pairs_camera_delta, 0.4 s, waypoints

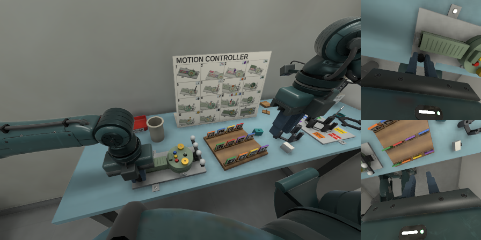R 277 26 340, 1 77 64, 97 -15 17, 28. L -127 174 375, -1 77 64, 97 -14 18, 18. Base. Head -19 40. Camera 413, 0 -76 -64

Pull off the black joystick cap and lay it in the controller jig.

R: position x=+0 y=+0 z=+0 | L: position x=+0 y=+9 z=+8 rotation rx=+0.2 ry=+0.0 rz=-0.1 grip=-7 | base forward=+0 left=+0 turn_left=+0.0
